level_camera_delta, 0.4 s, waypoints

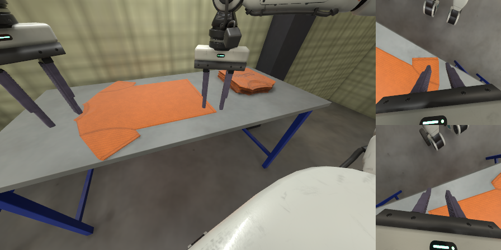R 84 225 362, 0 100 0, -98 0 18, 46. L -295 176 238, 0 100 0, -53 0 -85, 46. Base. Head -31 41. Camera 1193, 0 66 75, 100 0 0

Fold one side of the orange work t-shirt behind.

R521535586500553500500 L496556522500466500500
